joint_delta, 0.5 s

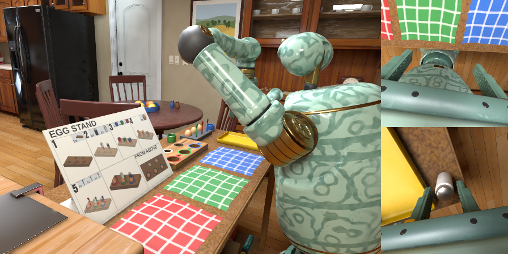R joints 85 8 72 85 61 138 42, 452 -588 840, 0 0 -100, 0 -100 0, 44. L joints 148 17 -92 112 164 -103 125, 348 13 1064, 0 0 -100, 0 -100 0, 110. Torso joints 193. Base. Camera -58 818 1252, 60 -75 -28, -78 -63 4

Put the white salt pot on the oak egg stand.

R479499500499526496510500
